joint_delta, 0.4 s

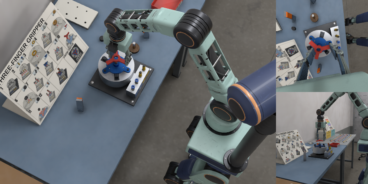R joints 7 27 1 105 -1 48 84, 505 -55 182, 0 -1 -100, -100 -1 0, 62. Torso joints 411. Base. Camera 49 682 1849, 17 -35 -92, -89 -47 1

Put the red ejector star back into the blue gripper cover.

R499509501506503482500490 B500500500
